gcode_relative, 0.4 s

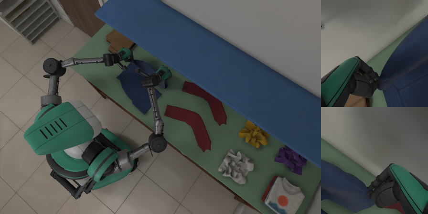R 732 -127 158, 20 0 -98, 98 1 20, 0, tips 16 31 124, 21 46 124, 4 44 124, -12 47 122, -28 49 110. L 718 143 84, 20 0 -98, -98 1 -20, 0, tips 19 -41 123, 22 -54 127, 5 -49 126, -12 -47 122, -27 -49 109. Base. Camera 325 -424 1219, 21 17 -96, 61 -79 0

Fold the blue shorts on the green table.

T1 G91 G1 X-13.4 Y0.5 Z3.2 A-0.1 B-0.7 C0.0 S0.0
T2 G91 G1 X-6.9 Y0.2 Z2.3 A0.2 B-1.1 C0.0 S0.0
